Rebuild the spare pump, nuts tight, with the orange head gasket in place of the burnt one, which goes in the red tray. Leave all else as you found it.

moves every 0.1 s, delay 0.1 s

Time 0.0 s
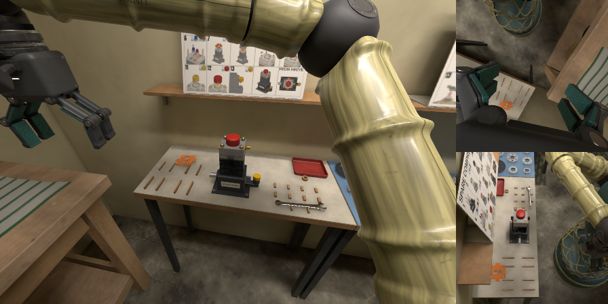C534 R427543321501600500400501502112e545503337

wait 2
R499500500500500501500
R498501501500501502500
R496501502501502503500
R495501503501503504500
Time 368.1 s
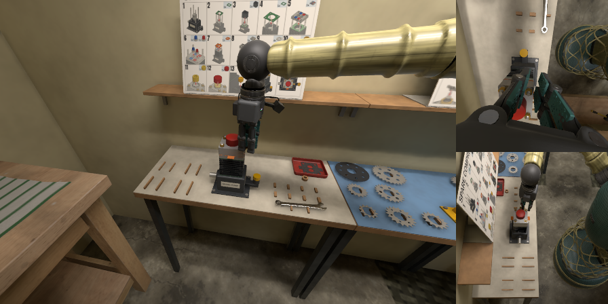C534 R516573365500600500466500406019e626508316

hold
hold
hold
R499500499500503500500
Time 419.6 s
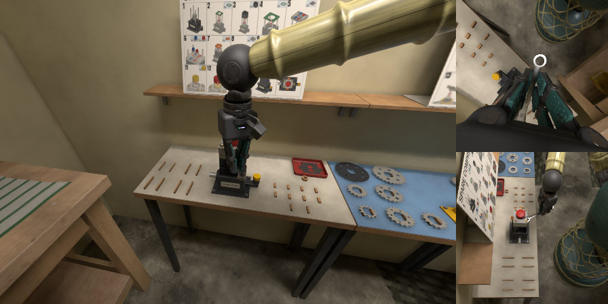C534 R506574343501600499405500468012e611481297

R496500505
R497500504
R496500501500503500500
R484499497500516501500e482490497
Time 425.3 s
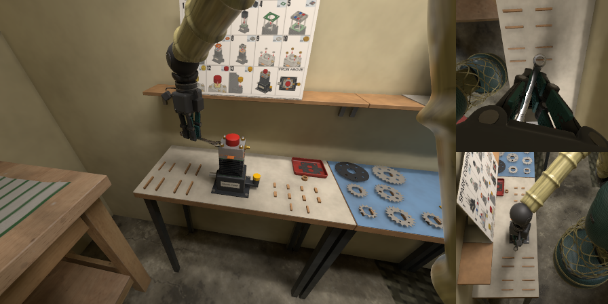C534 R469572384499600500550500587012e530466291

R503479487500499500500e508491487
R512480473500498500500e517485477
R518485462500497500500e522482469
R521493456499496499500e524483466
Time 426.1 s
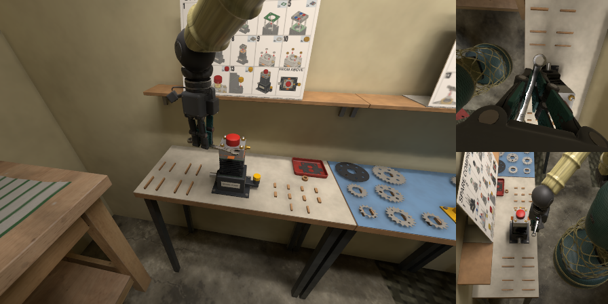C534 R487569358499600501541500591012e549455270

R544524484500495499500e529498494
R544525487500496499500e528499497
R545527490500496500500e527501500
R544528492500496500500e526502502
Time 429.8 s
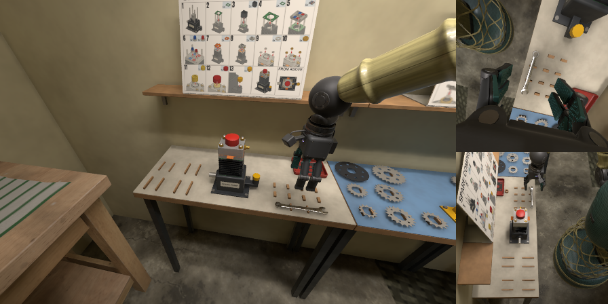C534 R556588346499600500518500598080e613466261

R501500500
hold
hold
hold
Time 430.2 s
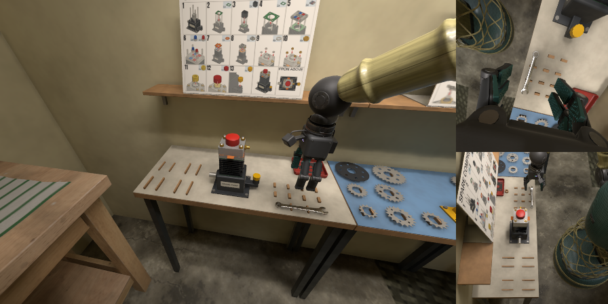C534 R556588346499600500518500598080e613466261

hold
hold
hold
hold
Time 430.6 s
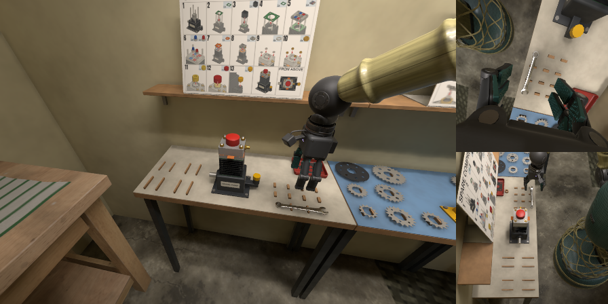C534 R556588346499600500518500598080e613466261

hold
hold
hold
hold
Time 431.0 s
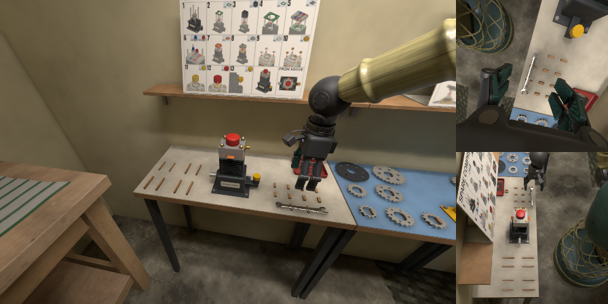C534 R556588346499600500518500598080e613466261

done
